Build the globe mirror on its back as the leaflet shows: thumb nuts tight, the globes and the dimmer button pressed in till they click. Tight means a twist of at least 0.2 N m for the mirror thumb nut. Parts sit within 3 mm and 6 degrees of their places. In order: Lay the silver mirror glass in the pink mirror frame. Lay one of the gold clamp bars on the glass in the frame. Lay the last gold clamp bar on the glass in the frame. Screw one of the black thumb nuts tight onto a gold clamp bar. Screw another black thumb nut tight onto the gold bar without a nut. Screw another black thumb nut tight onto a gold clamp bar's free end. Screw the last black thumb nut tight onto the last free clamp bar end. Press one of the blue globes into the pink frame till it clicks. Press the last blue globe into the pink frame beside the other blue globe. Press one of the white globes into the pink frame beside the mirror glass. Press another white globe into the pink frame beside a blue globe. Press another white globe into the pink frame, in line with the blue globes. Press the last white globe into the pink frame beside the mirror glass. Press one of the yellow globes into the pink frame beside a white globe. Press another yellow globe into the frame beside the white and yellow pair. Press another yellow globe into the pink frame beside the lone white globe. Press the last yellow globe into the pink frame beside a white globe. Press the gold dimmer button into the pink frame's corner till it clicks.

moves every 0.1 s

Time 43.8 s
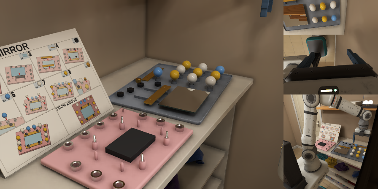C524 R610545525500600500548500588110e620456437

hold
B497500499
B489500498
B477500496
B467500493
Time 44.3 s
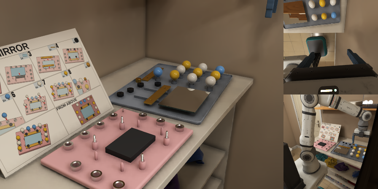C524 R613545523501600500548500588110e625456435

B458501490
B452501487
B448501487
B448500486
B450501486
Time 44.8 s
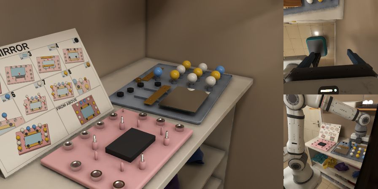C524 R640545510500600500550500587110e646456424

B456501487
B464501489
B475501492
B486501495
hold
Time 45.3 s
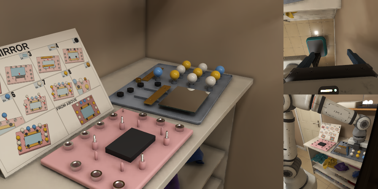C524 R655545504500600500552500585110e661456416

hold
hold
hold
hold
hold
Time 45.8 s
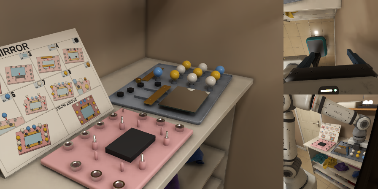C524 R654545504500600500552500585110e661456416

R494504498501497500460 B500500500
R487509496502494499460
R477515494504489498460
R470519493506486498500
R467521492507483499460
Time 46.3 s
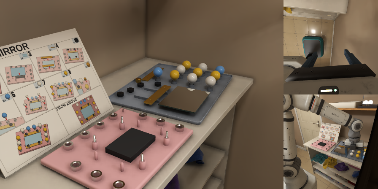C524 R644552501502600506537493593087e659455414

R467521492508483499460
R468521493509482499460
R468520493509482500460
R469519493509482500464
R469518493510482501500
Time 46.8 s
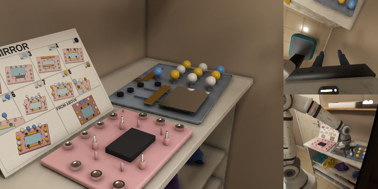C524 R628562498499598522506478597042e656455411

R469518493510482501500
R470518493510482501500
R470518493509483502500
R469518494509483502500
R468517493509482503500
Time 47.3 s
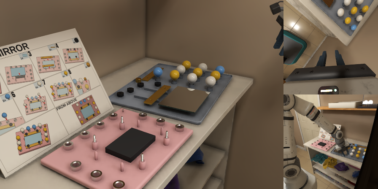C524 R614571495489593535480464591028e653455412

R468518492509482503500
R468519492509482503500
R467519492509482503500
R465519492509482504500
R464520490508482505500
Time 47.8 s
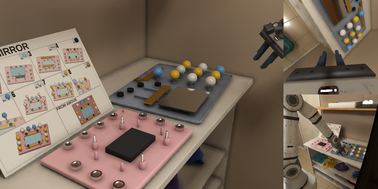C524 R595581490470585543454447571028e647457417

R462521489508483506500
R460522488507482506500
R459523488507482506500
R458524488507482507500
R456526487507483508500
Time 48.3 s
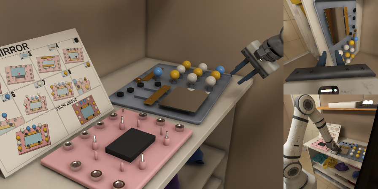C524 R577592485450576541442435550028e634464428

R454526487506483508500
R457525489505486507500
R463523493504489506500
R473519499
R483514503501498501500
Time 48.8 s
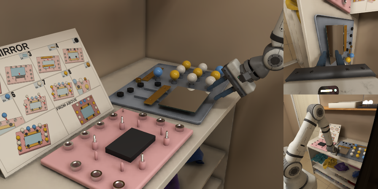C524 R556605480434567534441426531028e617476439

R492507503
hold
hold
hold
R496505503
R491509506500499500500
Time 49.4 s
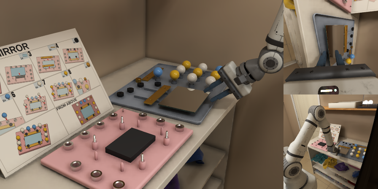C524 R554607481434567534441426531028e615479440

R487513507
R487513507
R488512506
R490510506
R494506504
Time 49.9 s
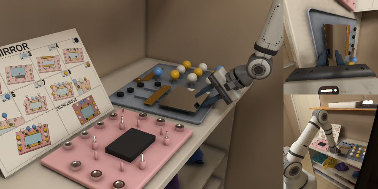C524 R548613485434567534440426531028e609485444

hold
R500500500
R500500500500500500472
R500500500
hold
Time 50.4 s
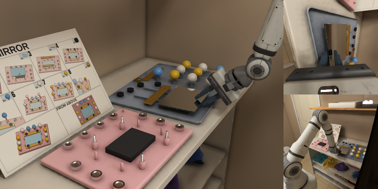C524 R548613485434567534440426531016e609486444

hold
hold
hold
hold
hold
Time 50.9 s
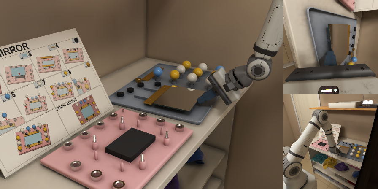C524 R548613485434567534440426530000e609486445

hold
hold
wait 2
R500500500500500500528
hold
hold
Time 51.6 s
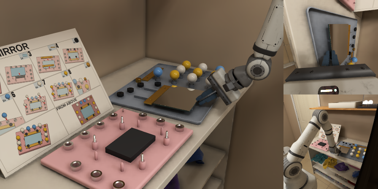C524 R548613485434567534440426531011e609486444

hold
hold
hold
hold
R496499502500499500500
R491499504
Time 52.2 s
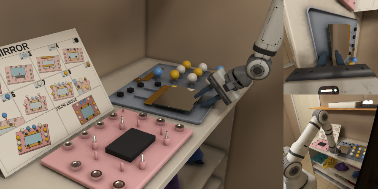C524 R547613485434567534440426530028e608486445

R489499505500499500500
R490500504
R494500503
hold
R500497501502500503500
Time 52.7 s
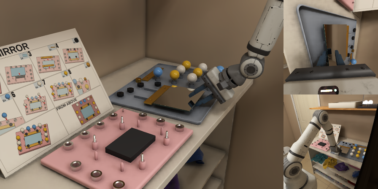C524 R543613487434567533440426530028e607487445

R500495501504500507500
R500493500505500512500
R499492500507500515500
R500492501508500516500
R500493501508500515500
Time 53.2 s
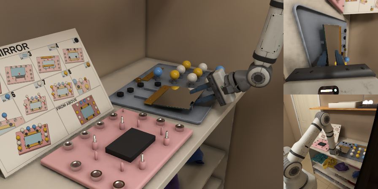C524 R543610487422549539456413522028e606491448

R500493500507500513500
R500495499505500510500
hold
R500498500501500502500
hold
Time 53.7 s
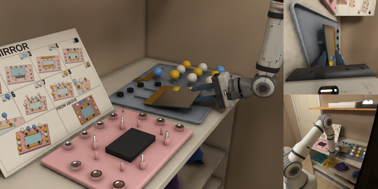C524 R543608487416535541468406516028e604496452

R500500500500500500472
hold
hold
hold
hold
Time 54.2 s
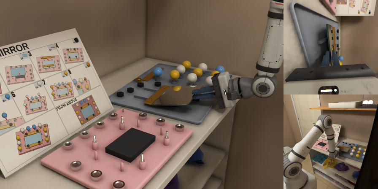C524 R543608487416535541469406516006e604496452

hold
hold
R501500500500500500500
hold
hold
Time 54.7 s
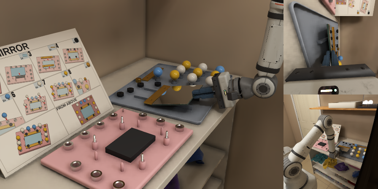C524 R543608487416534541470406515005e604496452

R501494499
R501487499
R501481499
R501479499
R501477500
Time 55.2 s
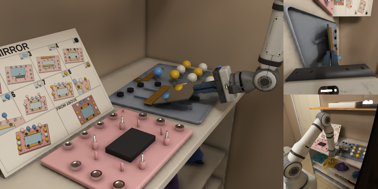C524 R543602487416536541468407516005e607490449

R501479500
R500487500
hold
R500499500
hold
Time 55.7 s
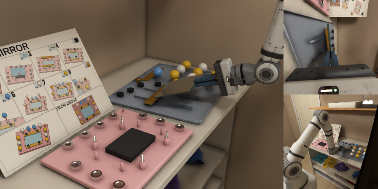C524 R543597487416535541468406516005e610486446

hold
hold
R499499491501500502500
R498499480501501502500
R495499466501501502500
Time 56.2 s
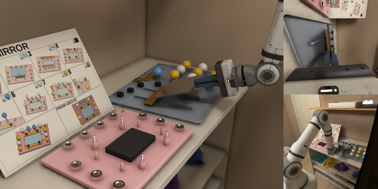C524 R543597485416534542469406515005e608486444

R493499457502501502500
R492499449502501503500
R492500445502502503500
R489499444502502504500
R486499445502502504500
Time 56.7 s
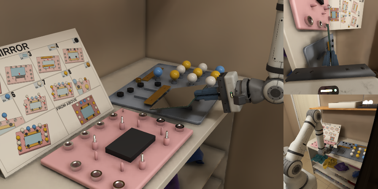C524 R539597458416530546474404514005e596487427

R481499447502501504500
R477499449503502504500
R472498452503502505500
R468499453503501504500
R465499456502501504500
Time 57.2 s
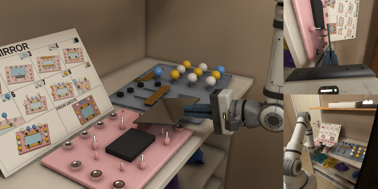C524 R528597434416523550480403512005e585491402

R462499459502501504500
R460499460502501504500
R461499462502501503500
R468502468501501503500
R475505475
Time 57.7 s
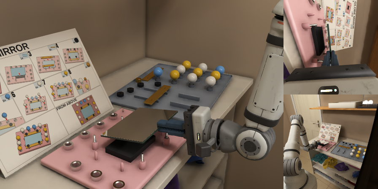C524 R508597412417517553486401509005e580497384

R486510486501500502500
R494512494501500501500
R499509499
hold
hold
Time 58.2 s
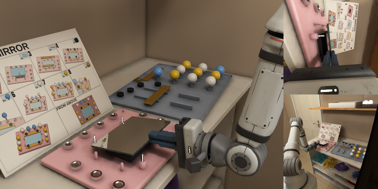C524 R504602408417516553486401509005e577502381

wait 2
R500499500
R498500500
R497502500
R497503500500500502500
R498504500
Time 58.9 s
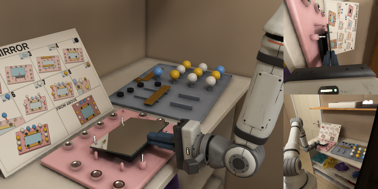C524 R503603408417516553487401509005e576503381

R499505500
R500505500
R501505500
R501504500
hold
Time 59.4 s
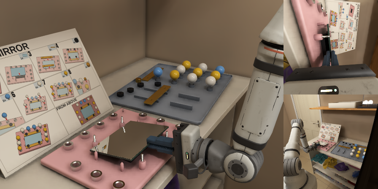C524 R503606408417515553488401509005e575506381

R500500500
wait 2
R500503500499500497514
R500506500497499494508
R501509500496499492500
R501510500496500493500
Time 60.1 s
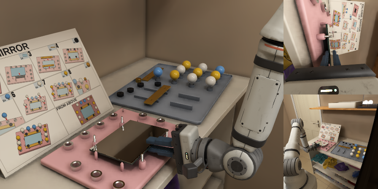C524 R503608409418522552481403512013e575505382

R505505497
R509500495
R512497493
R511497493
R507498495
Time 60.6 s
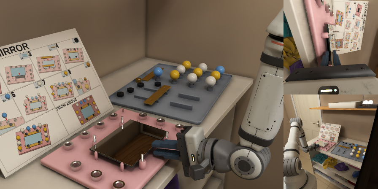C524 R507609406418526552478403514013e577503380

hold
hold
hold
R506497504498500497531
R512494508496499494500
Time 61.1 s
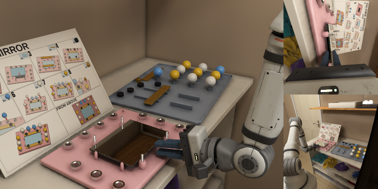C524 R509608406419529551476404515013e578502380

R520490515493499491500
R525488519491499488500
R528487522489499486500
R530486522488498485500
R531487522487498485500
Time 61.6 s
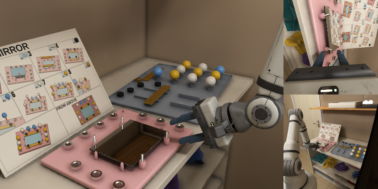C524 R522602416427554542455416530044e591483391

R530486522486498486500
R529486523486498486500
R527485524487498485500
R526484526487498484500
R524484528488497484500
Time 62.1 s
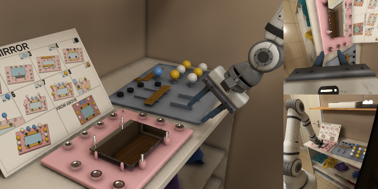C524 R535595428441577526436437543044e612467404

R522483530489496484500
R519483532490496484500
R517482535491496483500
R516482538492496482500
R514481541494496481500
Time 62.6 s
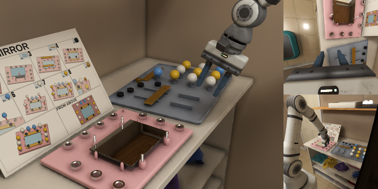C524 R545584447468595507417469546044e623463413

R512482542496496481500
R510487540496496481500
R509494537496496481500
R508506531497497485500
R506517525498498489500
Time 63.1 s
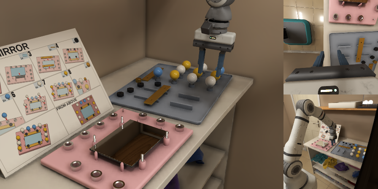C524 R550580465496600500409496542044e617469423

R504529517
R502537510
R501533504
R501522501
R500510500
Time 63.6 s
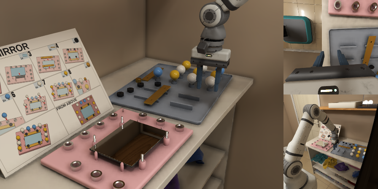C524 R551596470501600499409501541044e610476430

hold
R500500500
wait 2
B504500499
B512500498
B521500496
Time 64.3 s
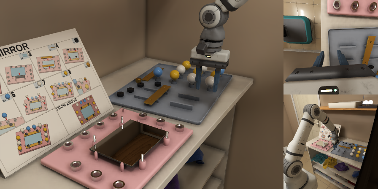C524 R549596471500600500409500541044e608477431

B528500494
B535500492
B541499489
B546499487
B548499488
